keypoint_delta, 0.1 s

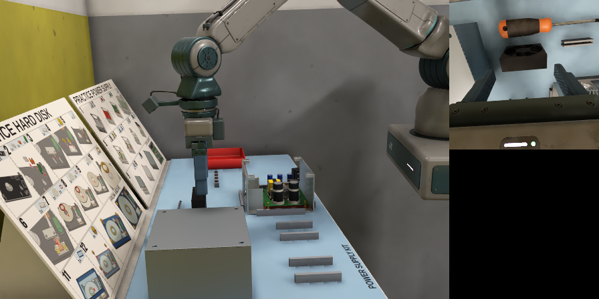R -51 252 801, 0 100 0, -3 0 100, 92. Base. Camera 369, -1 24 97, 100 3 0

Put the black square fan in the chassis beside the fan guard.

R500501500499500500500500500 B500500500
